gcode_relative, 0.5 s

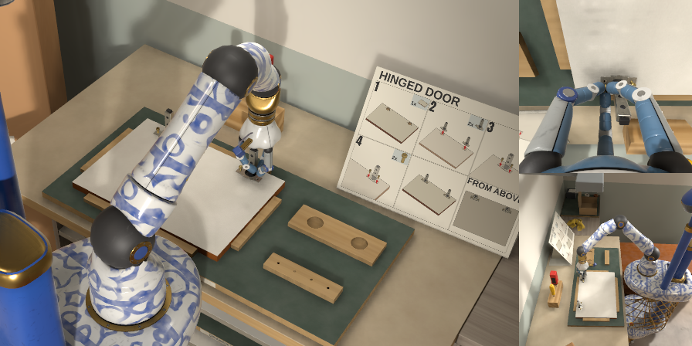R 546 95 71, -1 0 -100, 36 93 0, 4, tips 0 -10 146, 9 5 146, -9 5 146. Base. Camera -597 -817 1411, 57 46 -68, 65 -76 4

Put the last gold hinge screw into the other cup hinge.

G91 G1 X-1.0 Y-1.0 Z-4.9 A0.0 B0.0 C0.0 S0.0
